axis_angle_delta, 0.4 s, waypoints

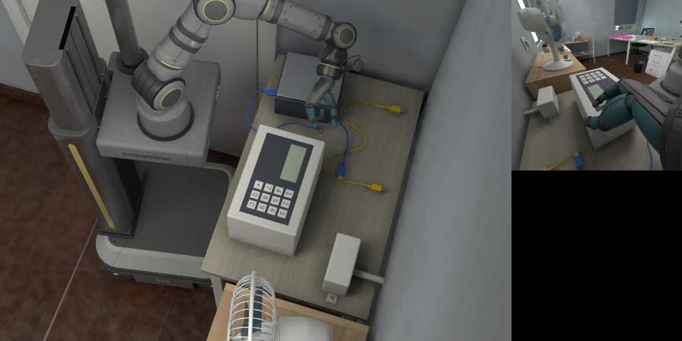R 475 -44 202, 41 -62 -67, -83 -56 0, 13, tips 13 21 105, 13 58 106, 5 37 62. Base. Camera 424 -907 1742, -6 43 -90, 99 13 0

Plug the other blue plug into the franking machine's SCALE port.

position: 0.0 -0.1 0.0; rotation: -0.19 0.28 0.94 0.4; gripper: 1.3; thumb: 0.0 0.0 0.0; index: 0.0 0.0 0.0; middle: 0.0 0.0 0.0
base: 4.3 3.8 -1.6
